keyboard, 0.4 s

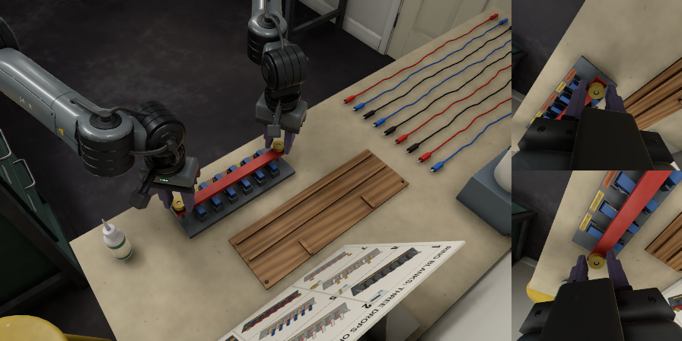R -153 640 406, 1 100 -1, 98 -1 -18, 34. L 51 640 560, 0 100 0, 92 0 -38, 34. Base. Camera 710, 0 80 60, 100 0 0

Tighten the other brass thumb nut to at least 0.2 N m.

R> a1 f1 q7 L> q7
